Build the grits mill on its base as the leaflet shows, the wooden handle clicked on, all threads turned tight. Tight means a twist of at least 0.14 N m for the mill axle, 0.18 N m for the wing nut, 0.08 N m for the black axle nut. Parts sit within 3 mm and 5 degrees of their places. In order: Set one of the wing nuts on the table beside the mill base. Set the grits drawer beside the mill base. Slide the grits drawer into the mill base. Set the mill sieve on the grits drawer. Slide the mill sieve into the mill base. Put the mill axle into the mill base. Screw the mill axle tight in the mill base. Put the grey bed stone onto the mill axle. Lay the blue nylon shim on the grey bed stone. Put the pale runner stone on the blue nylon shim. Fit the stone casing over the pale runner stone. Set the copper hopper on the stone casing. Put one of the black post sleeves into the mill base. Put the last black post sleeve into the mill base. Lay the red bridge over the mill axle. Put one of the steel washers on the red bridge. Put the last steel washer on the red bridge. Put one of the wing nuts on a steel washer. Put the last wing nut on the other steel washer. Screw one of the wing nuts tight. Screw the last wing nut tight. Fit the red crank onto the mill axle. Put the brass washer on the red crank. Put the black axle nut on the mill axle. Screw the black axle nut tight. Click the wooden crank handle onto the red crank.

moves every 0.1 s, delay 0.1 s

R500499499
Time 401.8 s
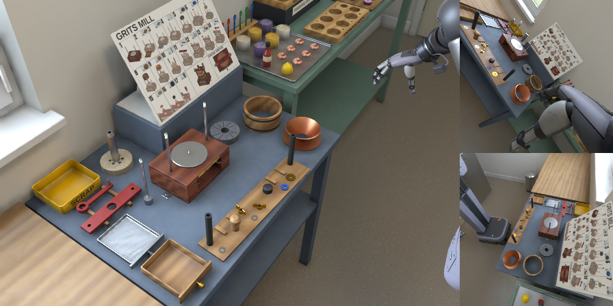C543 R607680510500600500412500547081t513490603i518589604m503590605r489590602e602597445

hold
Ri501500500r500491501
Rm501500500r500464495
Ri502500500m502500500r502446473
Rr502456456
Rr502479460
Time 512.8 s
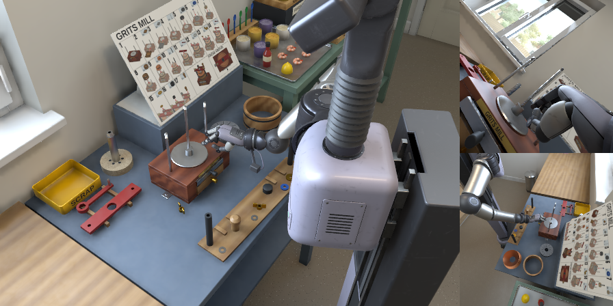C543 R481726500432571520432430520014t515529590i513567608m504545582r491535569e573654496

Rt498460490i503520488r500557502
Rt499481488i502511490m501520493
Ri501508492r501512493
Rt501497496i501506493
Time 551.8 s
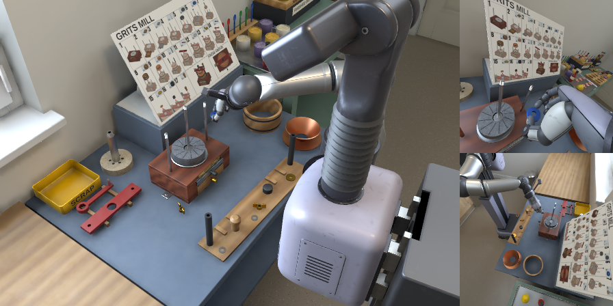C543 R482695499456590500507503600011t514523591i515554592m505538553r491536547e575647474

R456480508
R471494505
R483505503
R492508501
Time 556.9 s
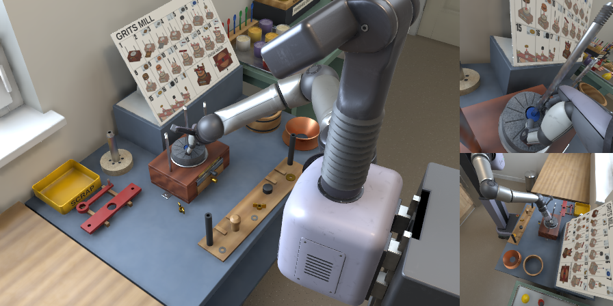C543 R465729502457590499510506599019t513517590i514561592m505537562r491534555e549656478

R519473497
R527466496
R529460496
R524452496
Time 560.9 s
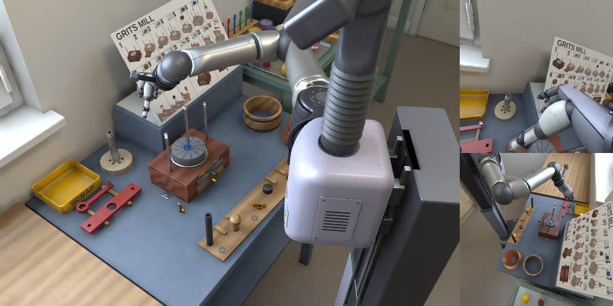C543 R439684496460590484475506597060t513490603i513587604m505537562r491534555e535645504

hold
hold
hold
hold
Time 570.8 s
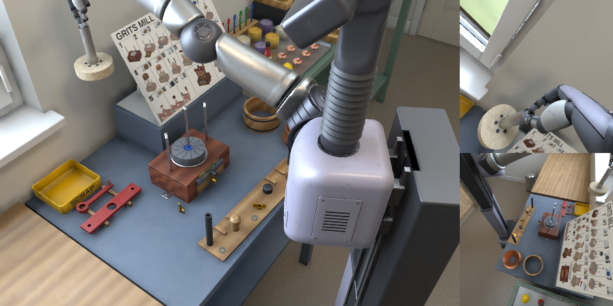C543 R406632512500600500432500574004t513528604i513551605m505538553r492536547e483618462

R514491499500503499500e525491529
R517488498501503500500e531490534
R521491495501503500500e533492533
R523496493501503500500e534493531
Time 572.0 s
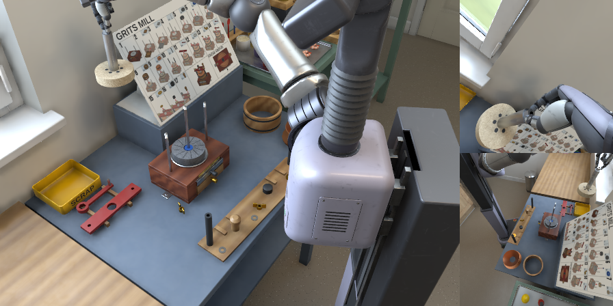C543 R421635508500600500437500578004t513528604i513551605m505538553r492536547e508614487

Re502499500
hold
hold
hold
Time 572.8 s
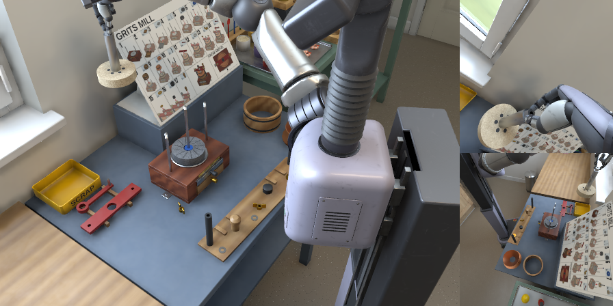C543 R421635508500600500437500578004t513528604i513551605m505538553r492536547e509614488

R503494496
hold
hold
hold
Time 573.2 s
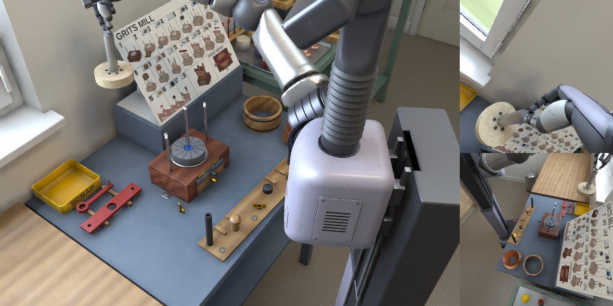C543 R421635507500600500437500578004t514528605i513551605m505538553r492537547e509614488

hold
B502504492
B505511477
R502495497 B508520459
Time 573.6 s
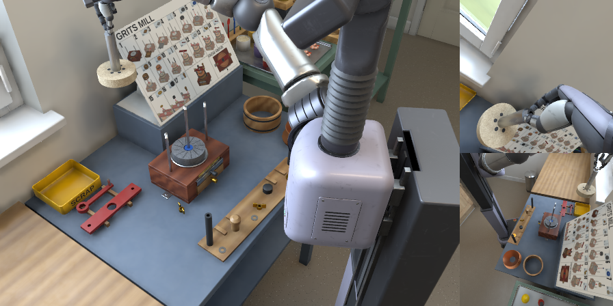C543 R423635509500600500438500579004t515528605i513551605m505538553r492537547e510614488

B511526444
Rt502534482 B514531434
B515533430
B515532433
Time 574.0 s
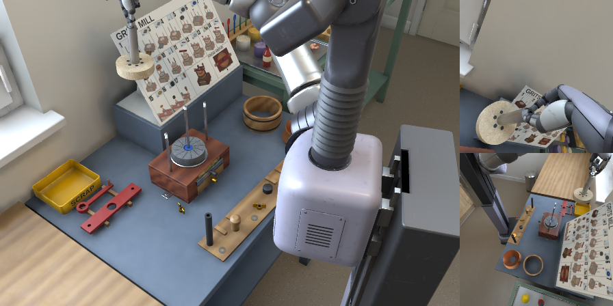C543 R437635518500600500452500588004t516528605i513551605m505538553r492537547e519614484

B513527441
B510521453
B506514469
B502506486
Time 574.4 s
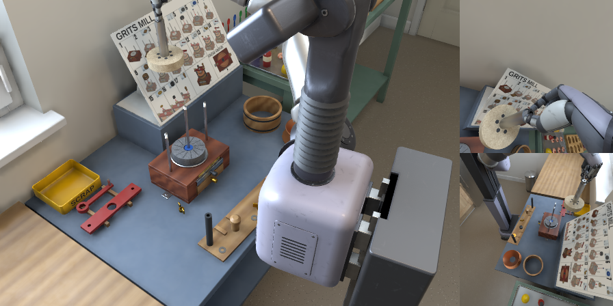C543 R452635525500600500466500594004t514528604i513551605m505538553r492537547e528614478

hold
hold
hold
Rt502533482i507467480
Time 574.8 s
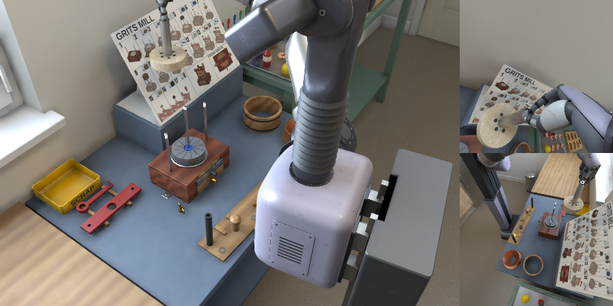C543 R454635526500600500467500595004t514528604i513551605m505538553r492537547e530614477

hold
hold
hold
R502496497e499505498
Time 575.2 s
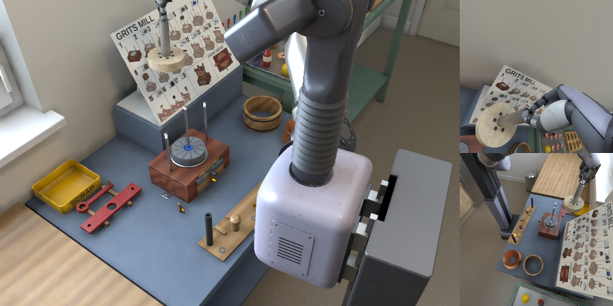C543 R453635525500600500467500594004t514528604i513551605m505538553r492537547e529614477

R504499492e505507500
R507503485501499500500e512508503
R513509475501498499500e524508506
R518515466501496499500e532511508
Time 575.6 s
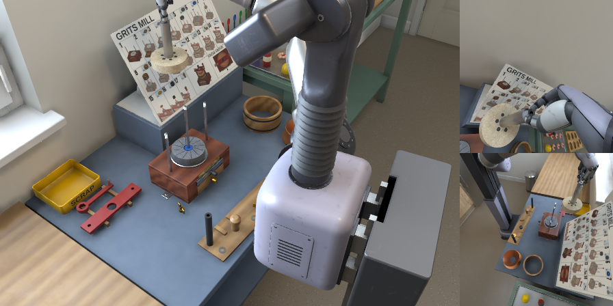C543 R454636523500600500467500594004t513528604i513551605m505538553r492537547e531615477

R523522457500495498500e537516509
R525526453500495498500e537518508
R523527455500495498500
R520527461
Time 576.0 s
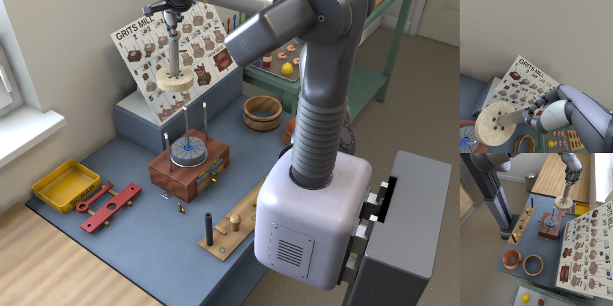C543 R461644511502600501462500593004t513528604i513551605m505538553r492537547e541620480

R513523472501497499500
R508520483
hold
hold
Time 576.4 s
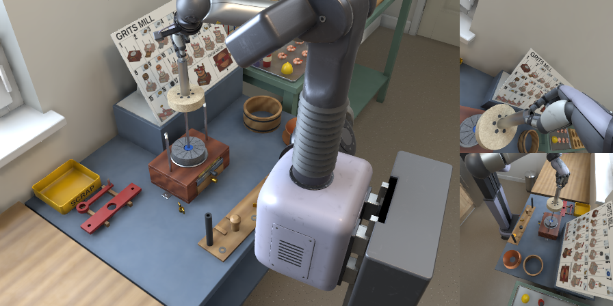C543 R465653503503600502459499591004t511528604i514551605m505538553r492537547e548625482

R501499497
hold
hold
hold
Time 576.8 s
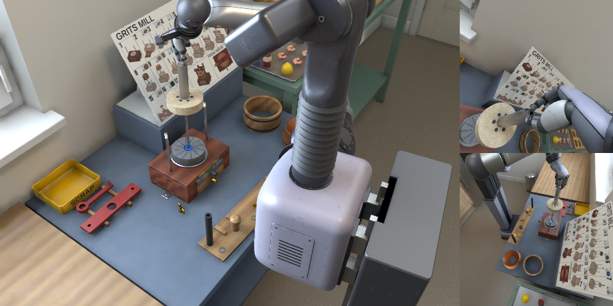C543 R465654503503600502459500591004t511528604i514551605m505538553r492537547e549626482

hold
Rt507533482
R500496498
hold
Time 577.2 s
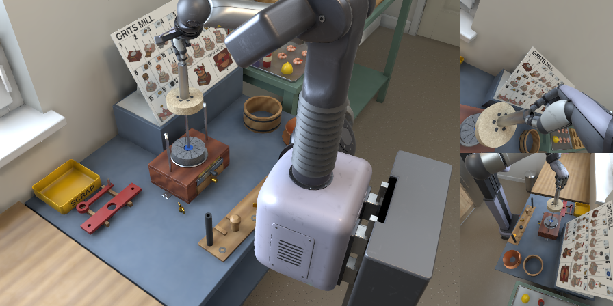C543 R465654503503600502459500591004t511528604i514551605m505538553r492537547e549626482

hold
R500496496
R499496494501500500500
hold
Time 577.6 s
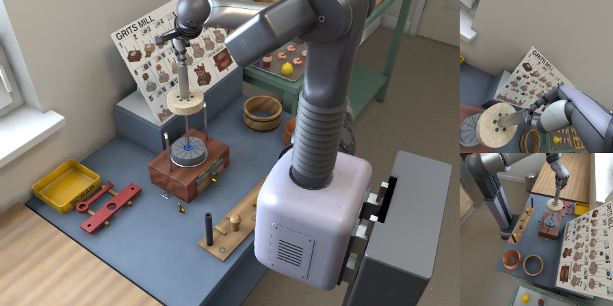C543 R465655503503600502459500591004t512528604i514551605m505538553r492537547e549626482

R499496495
hold
hold
hold
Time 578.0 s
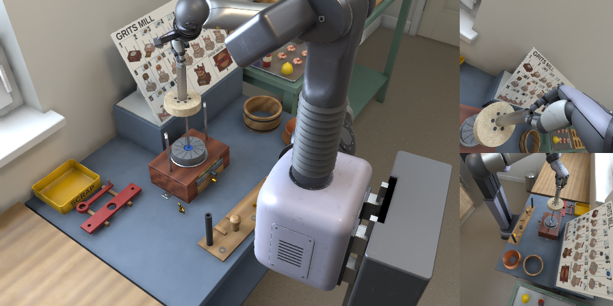C543 R465655502503600502459499591004t512528604i514551605m505538553r492537547e548625482

hold
R501495498502500499500t507534482
R501495497503500499500
hold
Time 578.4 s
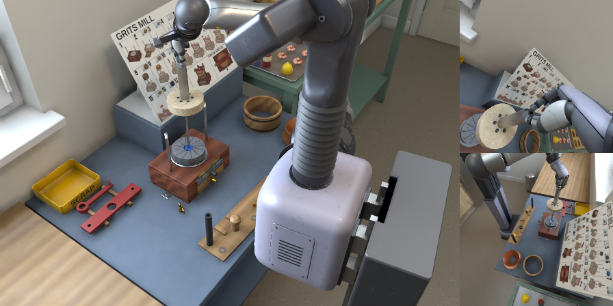C543 R465655502504600503459499591004t512528604i514551605m505538553r492537547e548625482

R501496497
hold
hold
hold
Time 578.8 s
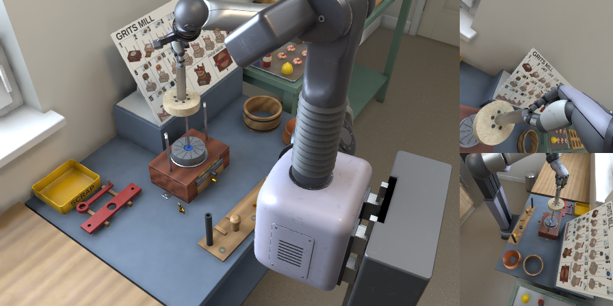C543 R465655502504600505459497591004t515528605i513551605m505538553r492537547e548625482

R501496498500500497500
R501497498500500495500
R501499498
R501502498
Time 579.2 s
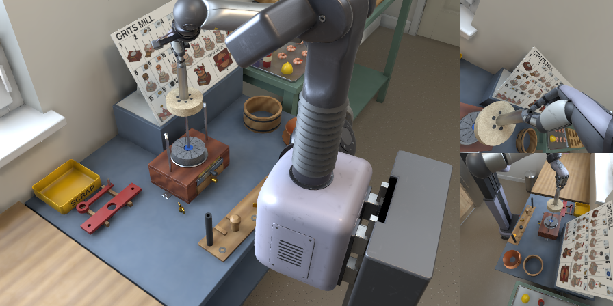C543 R465655502507600505459499591004t516528605i513551605m505538553r492537547e547625482

R501504498
R501505498t501534482
hold
R501504499
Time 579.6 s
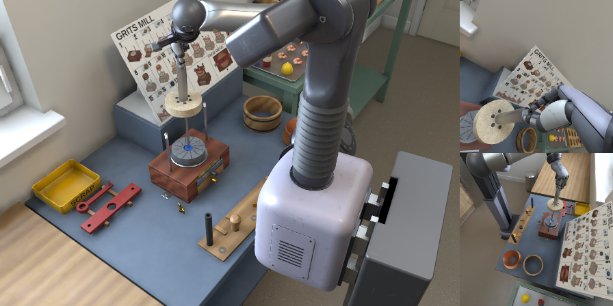C543 R465656502508600505459499591004t516528605i513551605m505538553r492537547e547624482

hold
hold
hold
hold
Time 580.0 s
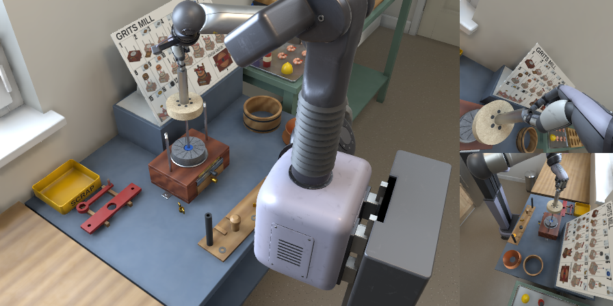C543 R465658503509600504459500591004t516528605i513551605m505538553r492537547e547625482

hold
R500505498
R500516499
R501530498
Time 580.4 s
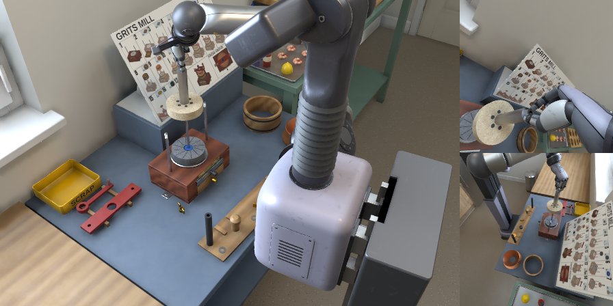C543 R465659502508600505459499591004t515528605i513551605m505538553r492537547e547625482

R501543499t501533482
R500545499
R500545498
R501546497
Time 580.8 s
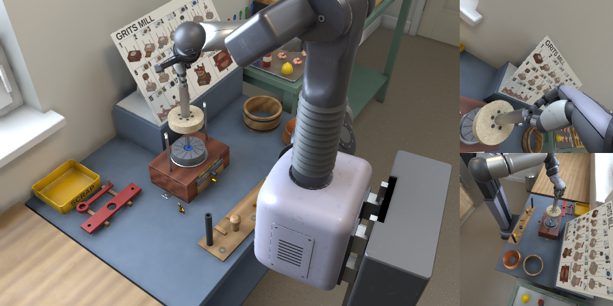C543 R465672503509599504459500591004t515528605i513551605m505538553r492537547e547629483

R500545497
R501541498
R500533498
R501525498
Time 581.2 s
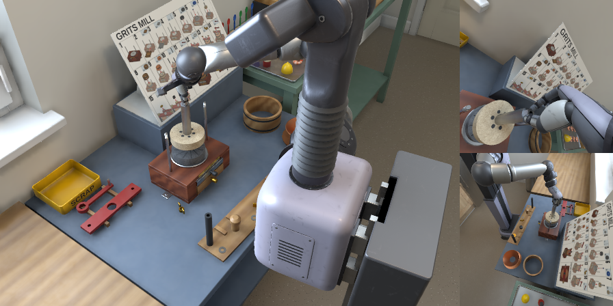C543 R465687503509599505459499591004t514528605i513551605m505538553r492537547e547632484

R501520498t500526488i505473486
R501512498t500509497i502490497
Rt500499500i500501500
Rt500498500i499502500
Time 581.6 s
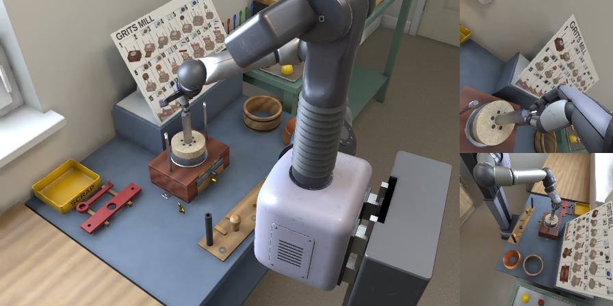C543 R465694503509600505459499591005t514527605i514551605m505538553r492537547e546634484

Rt500498500i499503500
Rt500497500i500504500
Rt499492500i500508500m500498503r500499504
Rt499494500i500506500m500497504r500497505
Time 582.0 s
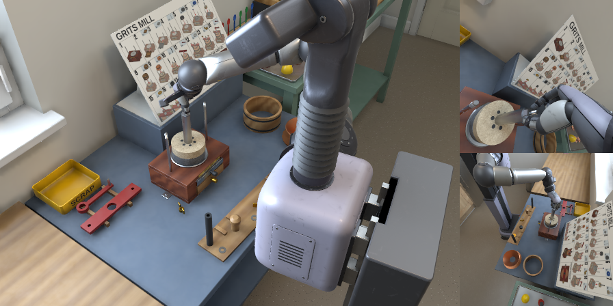C543 R465694502509600505459499591011t514524605i513556606m505538553r492537547e546634484

Ri500503500m500498506r500498506
Rm500500505r500499505
Rm500501505
Rr500500502
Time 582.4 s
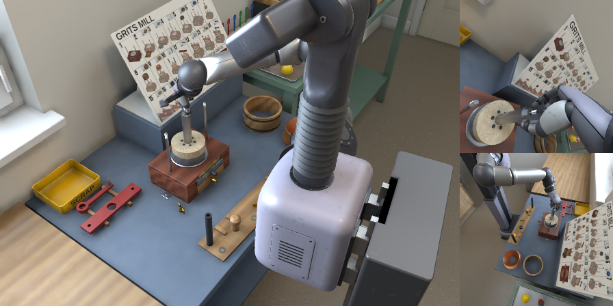C543 R465694502509600505459499591017t513519605i513560606m505536559r492534554e546634484

hold
Rm500500501r500500501
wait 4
R499500500
hold
hold
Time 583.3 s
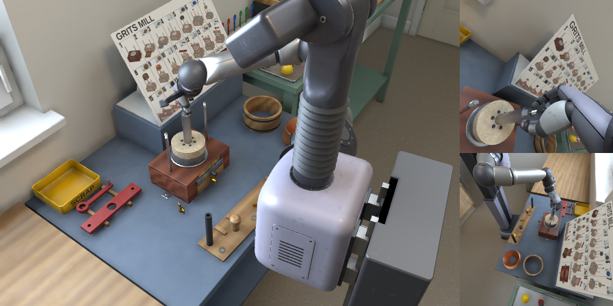C543 R465694502509600505459499591017t513519605i513560606m505536562r492534555e546634484

hold
hold
R500490499
R500481499
R500475499
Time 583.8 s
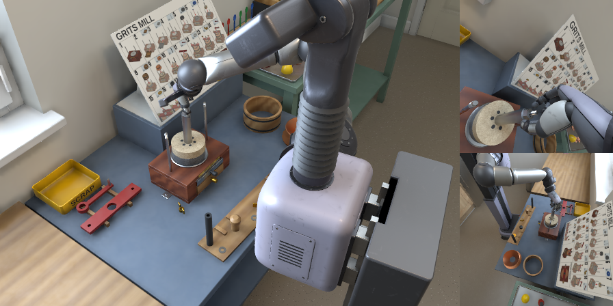C543 R465693503509600505459499591017t513519605i513560606m505536562r492534555e546634484

R500475499
R500482499
R500489499
hold
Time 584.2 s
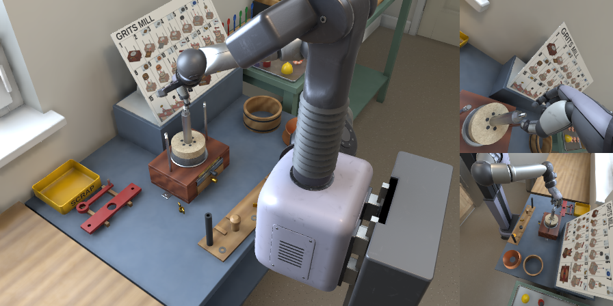C543 R465686503509600505459499591017t513519605i513560606m505536562r492534555e547632484

hold
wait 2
Rt499497501i500504501m500500504
Rt499488501i501514501m499503517
Rt499479500i503521500m498520536
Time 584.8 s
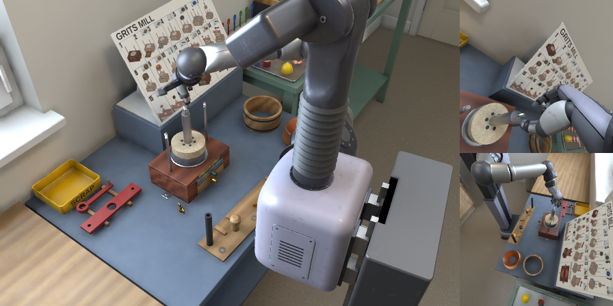C543 R465686503509600505459499591018t513518605i513561606m505536563r492534555e547632484

Rt500475498i505523498m499546538
Rt500481497i505517497m501546525
Ri504509498m502536508
hold
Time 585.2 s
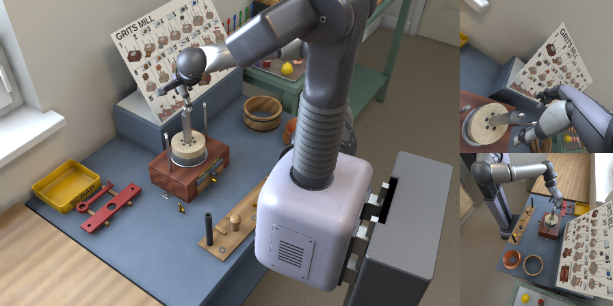C543 R465686503509600505459499591074t512494604i517586605m504573605r492534555e547632484

hold
hold
Rm500501500
Re501505501
Re501510502
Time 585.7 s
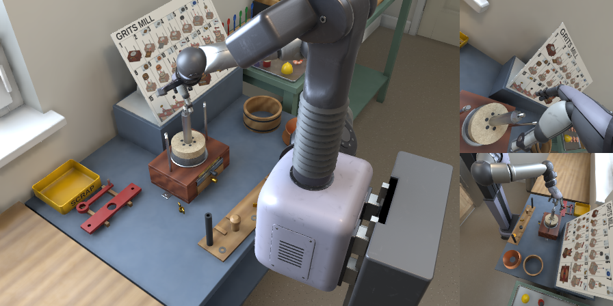C543 R465686503509600505459499591081t512490603i520590604m505589605r492534555e547632484

Re502517503
Re501519503
Re502520503
Re501517502
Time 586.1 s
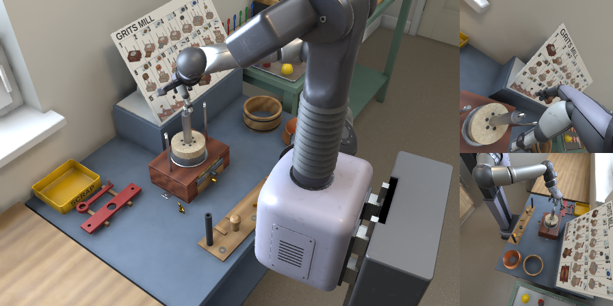C543 R465686503509600505459499591081t512490603i520590604m505589605r492534555e547636485

Re501519502
Re499516501
Re500518502
Re499516501
